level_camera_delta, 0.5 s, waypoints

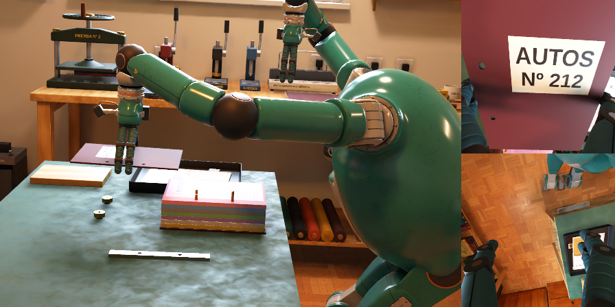R 188 257 1961, 0 100 0, -21 0 -98, 126, tips 0 -75 146, 12 74 147, -12 74 147. L -214 414 1479, -2 100 0, -1 0 100, 126, tips 0 95 132, 12 -94 133, -12 -95 134. Base. Camera 538, 1 25 97, 100 -5 0

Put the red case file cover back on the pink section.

R499500501500500500500 L610490490499501499500t500489507i500510506m500508505 B500500500
